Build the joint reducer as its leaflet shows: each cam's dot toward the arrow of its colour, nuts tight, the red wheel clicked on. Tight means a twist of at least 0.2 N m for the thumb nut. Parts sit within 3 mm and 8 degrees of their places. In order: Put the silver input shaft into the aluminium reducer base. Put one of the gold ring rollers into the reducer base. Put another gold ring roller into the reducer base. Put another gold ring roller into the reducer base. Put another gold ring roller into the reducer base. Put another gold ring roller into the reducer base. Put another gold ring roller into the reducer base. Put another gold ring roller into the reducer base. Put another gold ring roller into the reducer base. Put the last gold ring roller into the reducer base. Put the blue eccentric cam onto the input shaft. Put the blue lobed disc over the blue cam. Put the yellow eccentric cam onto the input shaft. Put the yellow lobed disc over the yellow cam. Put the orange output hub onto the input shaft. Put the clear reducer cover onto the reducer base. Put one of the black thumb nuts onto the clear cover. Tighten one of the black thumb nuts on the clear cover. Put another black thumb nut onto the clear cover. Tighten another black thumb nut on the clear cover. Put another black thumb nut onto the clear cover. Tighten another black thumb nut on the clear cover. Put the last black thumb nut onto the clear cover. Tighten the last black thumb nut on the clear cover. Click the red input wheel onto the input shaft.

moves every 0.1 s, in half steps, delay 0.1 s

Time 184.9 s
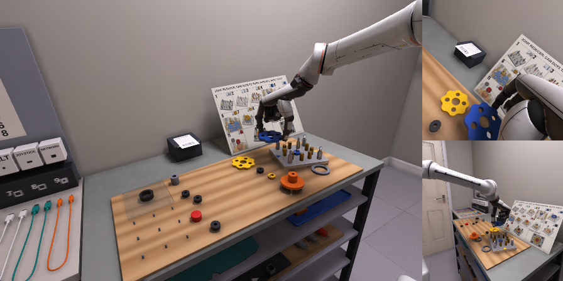C525 R552583437494600497441499581053t521516677i521616678m509564589r486561579l469559572e593499315

R561490500501534498500
R559492500501534498500
R559494500501534498500
R557496499501534498500
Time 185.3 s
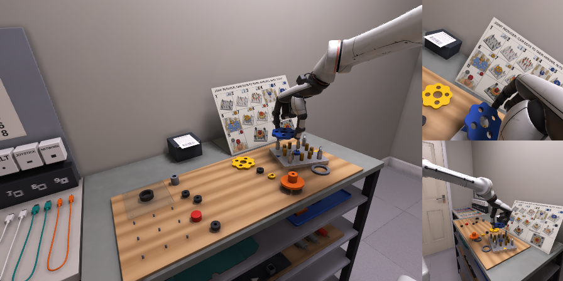C525 R564581437493600499464499593053t521516677i521616678m509564589r486561579l469559572e595497308

R557500499499536496500
R547510498499530496500
R535518501501520498500
R521520500501512498500
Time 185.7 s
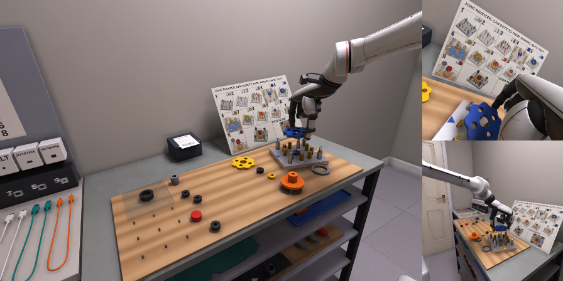C525 R575583437494600500486499599053t521516677i521616678m509564589r486561579l469559572e596497304

R508514500
R501514498
R499522497
R499528497
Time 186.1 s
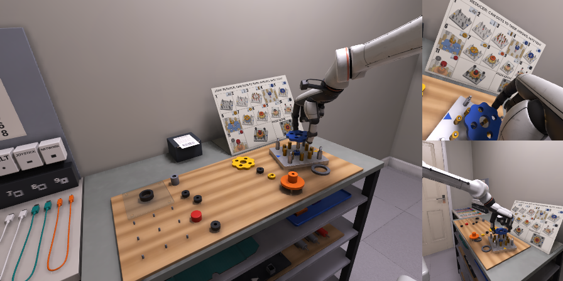C525 R576587437494600500488499599053t521516677i521616678m509564589r486561579l469559572e596497305

R501532498
R500528500
R500520500
R501508498
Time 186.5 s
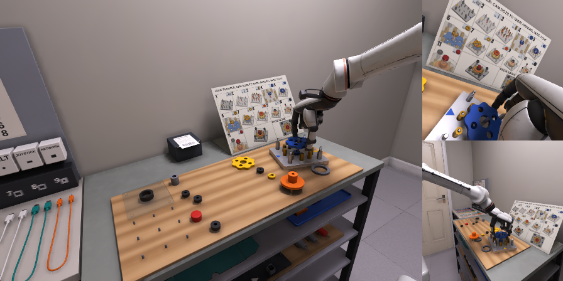C525 R576594437494600500488499599053t521516677i521616678m509564589r486561579l469559572e595497307

R501502498
hold
hold
R501504498499502504500
R501510496498504508500
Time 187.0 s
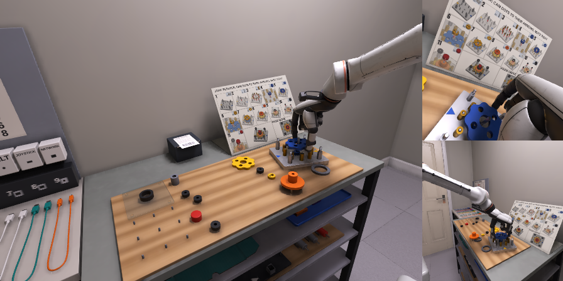C525 R576594437494600500488499599053t521516677i521616678m509564589r486561579l469559572e595497307

R501512496
R501508498
R498504499499500502500
R500504500
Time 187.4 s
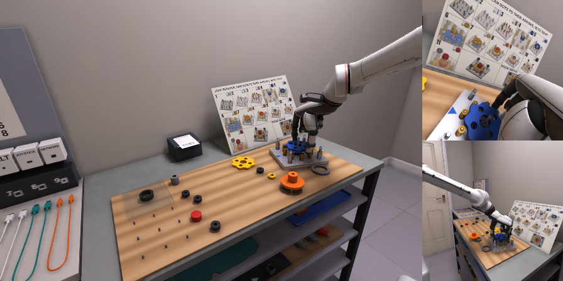C525 R576597437491600499490500599053t521516677i521616678m509564589r486561579l469559572e596497308

hold
R501500498
hold
hold
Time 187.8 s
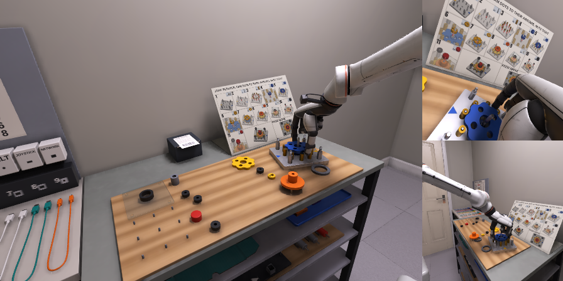C525 R576597437490600499490500599053t521516677i521616678m509564589r486561579l469559572e596497309

hold
R501508498
R501516498
R501518498
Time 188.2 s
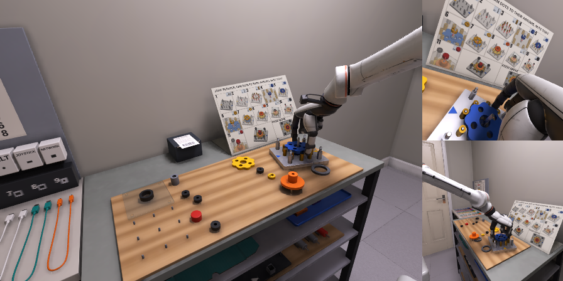C525 R575599437490600499490500599053t521516677i521616678m509564589r486561579l469559572e596497309

R500510500
R501508498
R501508498
R501508498
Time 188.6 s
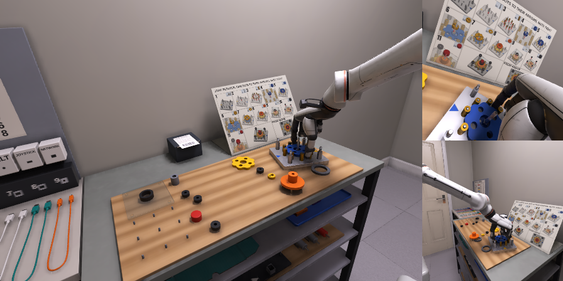C525 R576601437490600499490500599053t521516677i521616678m509564589r486561579l469559572e595498310

R500506500t502520498
hold
hold
R501500498t501510500i501490500
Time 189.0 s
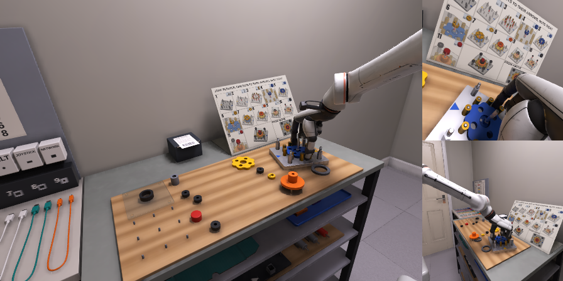C525 R576602437490600499490500599053t521516677i521616678m509564589r486561579l469559572e595498311

R501498498t499500500i500499500
R501496498t500499500i500501500
R501492498t500498500i500501500
R501476498t500498500i500502500
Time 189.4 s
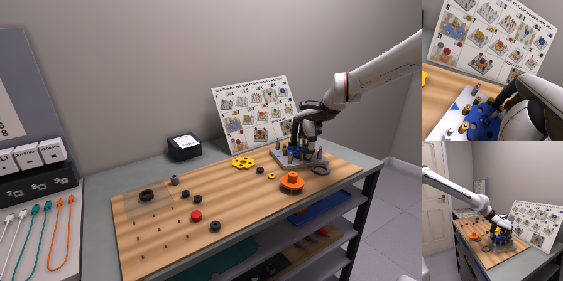C525 R576602437490600499490500599057t521514677i521619678m509564589r486561579l469559572e595498310

R501458498t500497500i500502500
R501440498t500494500i500507500m500498506r500498505l501498505
R500434500i500506500m500497510l500498504
R500456500m500498512r500497510l501497508
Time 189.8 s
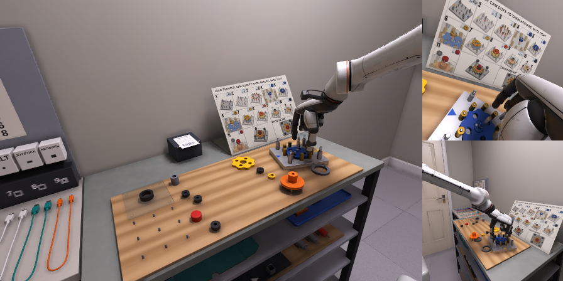C525 R576591437490600499490500599064t521509677i521624678m509562594r486559583l469557575e596497306

Rm500500509l501499504
R501500498m500500506r500500505
Rm500500504r500500503l500500502
Rr500500503l500500502
